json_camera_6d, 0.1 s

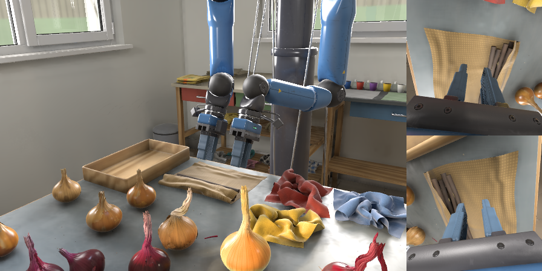R 7 62 1082, -21 98 -3, 57 14 81, 29. L 103 79 1015, -22 98 -3, -56 -15 -81, 27. Base. Camera 452, -3 -95 -31
{"right": {"position": [0.007, 0.062, 1.082], "rotation": [-0.796, -0.155, 0.585, 0.568, 0.144, 0.810], "gripper": 0.029}, "left": {"position": [0.103, 0.079, 1.015], "rotation": [0.797, 0.163, -0.581, -0.563, -0.146, -0.813], "gripper": 0.027}, "base": [0.000, 0.000, 0.000]}

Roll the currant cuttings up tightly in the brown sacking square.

{"right": {"position": [0.011, 0.061, 1.090], "rotation": [-0.795, -0.154, 0.586, 0.586, 0.049, 0.809], "gripper": 0.029}, "left": {"position": [0.108, 0.077, 1.023], "rotation": [0.798, 0.162, -0.581, -0.581, -0.052, -0.812], "gripper": 0.030}, "base": [0.000, 0.000, 0.000]}
